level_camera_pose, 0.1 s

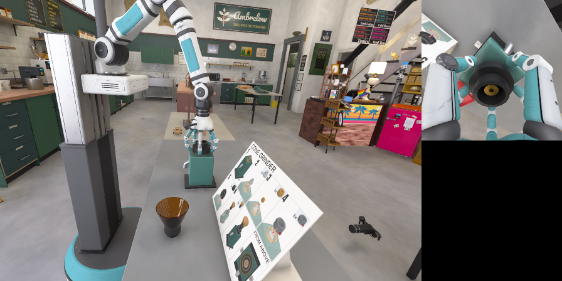R -23 336 850, 0 100 0, 7 0 100, 94, tips 0 -55 146, 52 -17 147, 32 44 147, -32 44 147, -52 -17 146. Base. Camera 521, 2 33 94, 100 -6 0
R494584462500600500507500600094t500500500i500500500m500500500r500500500l500500500 B500500500

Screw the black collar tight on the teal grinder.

R494584462500600500462500593093t500502500i498501500m499499500r501499500l502500500
